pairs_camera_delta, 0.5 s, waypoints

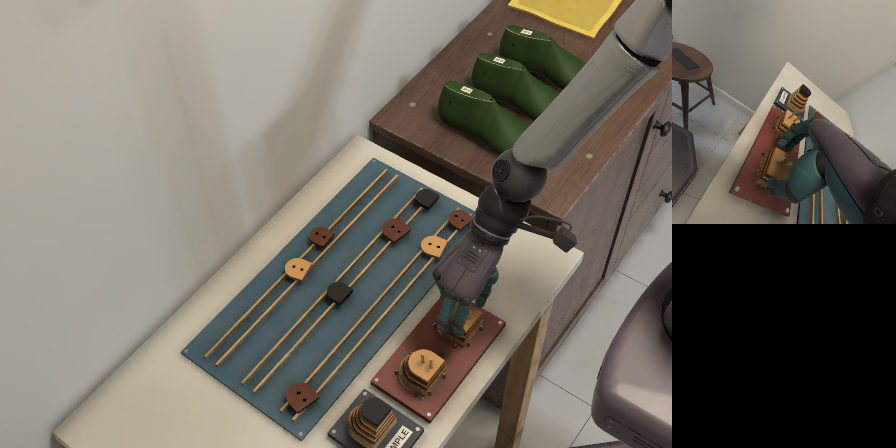R 200 136 1349, 3 64 77, -67 59 -45, 49, tips 16 15 125, 24 78 125, 7 80 126, -10 41 56, -22 42 51. Base. Camera 1211, -6 -62 -78

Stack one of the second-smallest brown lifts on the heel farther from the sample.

position x=-24 y=-40 z=+21 rotation rx=+1.2 ry=+13.2 rz=+16.5 grip=+2 thumb thumb_x=-1 thumb_y=-2 thumb_z=+0 index index_x=-1 index_y=+2 index_z=+0 middle middle_x=+0 middle_y=+1 middle_z=+0 ring ring_x=+0 ring_y=-1 ring_z=+8 little little_x=+0 little_y=-2 little_z=+6
